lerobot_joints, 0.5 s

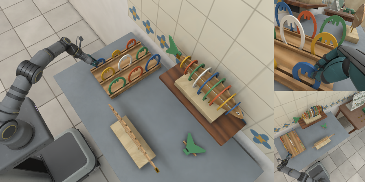R joints -24 66 18 60 110 -73 -13, 609 188 89, 55 0 -84, 0 -100 0, 2, tips 13 33 105, 17 48 105, 3 48 106. Torso joints 584. Base. Camera 396 -542 1145, 25 35 -90, 80 -59 -1
{"j1.pos": -24.4, "j2.pos": 65.9, "j3.pos": 17.7, "j4.pos": 59.9, "j5.pos": 110.1, "j6.pos": -73.1, "j7.pos": -13.0, "grip.pos": 3, "thumb_x.pos": 12.7, "thumb_y.pos": 32.9, "thumb_z.pos": 104.8, "index_x.pos": 17.3, "index_y.pos": 47.8, "index_z.pos": 105.5, "middle_x.pos": 3.2, "middle_y.pos": 47.6, "middle_z.pos": 105.6, "t1.pos": 583.6, "forward.pos": 0.0, "left.pos": 0.0, "turn_left.pos": 0.0}

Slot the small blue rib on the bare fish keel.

{"j1.pos": -21.9, "j2.pos": 55.7, "j3.pos": 19.7, "j4.pos": 65.5, "j5.pos": 111.9, "j6.pos": -75.9, "j7.pos": -17.1, "grip.pos": 0, "thumb_x.pos": 12.9, "thumb_y.pos": 40.3, "thumb_z.pos": 102.4, "index_x.pos": 17.9, "index_y.pos": 44.4, "index_z.pos": 104.6, "middle_x.pos": 3.5, "middle_y.pos": 45.0, "middle_z.pos": 104.1, "t1.pos": 583.7, "forward.pos": 0.0, "left.pos": 0.0, "turn_left.pos": 0.0}
